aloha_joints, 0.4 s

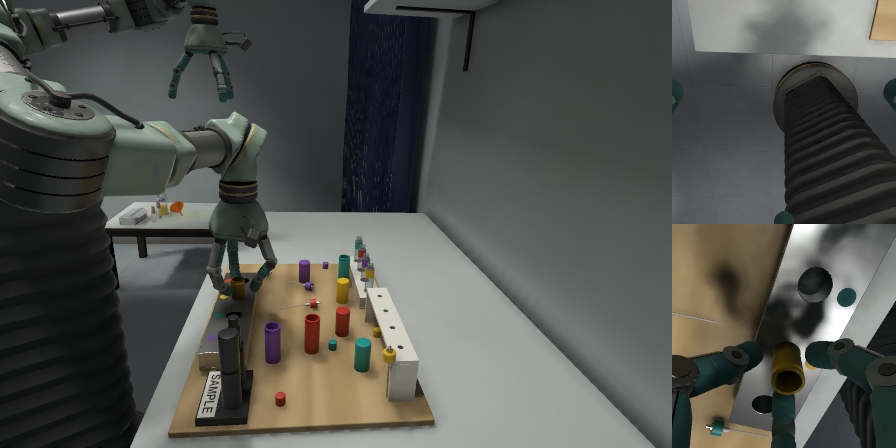R joints 11 71 -26 118 102 -106 -70, 335 -421 68, -2 2 -100, -75 67 3, 35, tips 0 -26 147, 22 13 146, -23 13 146. L joints 106 10 -85 92 -114 119 -46, 452 -25 360, 0 0 -100, 0 -100 0, 142, tips 0 82 147, 71 -41 147, -71 -41 147. Torso joints 480. Base. Camera 76 -1011 400, 58 74 -33, 79 -61 4
[1.850, 0.168, -1.488, 1.608, -1.995, 2.079, -0.806, 1.00, 0.000, 0.082, 0.147, 0.071, -0.041, 0.147, -0.071, -0.041, 0.147, 0.198, 1.236, -0.446, 2.059, 1.783, -1.856, -1.219, 0.25, 0.000, -0.026, 0.147, 0.022, 0.013, 0.146, -0.023, 0.013, 0.146, 0.480, 0.000, 0.000, 0.000]

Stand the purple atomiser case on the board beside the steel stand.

[1.850, 0.168, -1.488, 1.609, -1.995, 2.079, -0.806, 1.00, 0.000, 0.082, 0.147, 0.071, -0.041, 0.147, -0.071, -0.041, 0.147, 0.225, 1.318, -0.429, 2.079, 1.873, -1.853, -1.184, 0.25, 0.000, -0.025, 0.147, 0.023, 0.013, 0.146, -0.023, 0.013, 0.146, 0.480, 0.000, 0.000, 0.000]
